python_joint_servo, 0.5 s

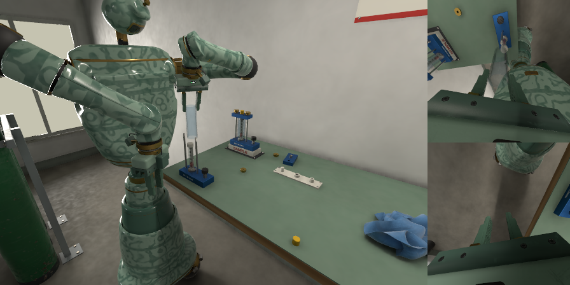R joints 111 20 -128 108 -101 64 -147, 408 -98 114, 0 -1 -100, -51 86 0, 31. L joints 95 34 -74 125 -116 136 27, 285 128 301, -26 9 -96, -32 -95 0, 41. Torso joints 400. Base. Camera 905 -290 467, -70 60 -39, 65 76 -1
right.servo_j([1.931, 0.343, -2.242, 1.884, -1.764, 1.124, -2.570])
right.gripper.move(0.031)
left.servo_j([1.656, 0.585, -1.287, 2.186, -2.016, 2.381, 0.468])
left.gripper.move(0.041)
torso.move(0.400)
base.move(0.000, 0.000, 0.000)

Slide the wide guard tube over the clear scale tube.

left.servo_j([1.616, 0.568, -1.298, 2.189, -2.037, 2.344, 0.503])
left.gripper.move(0.036)
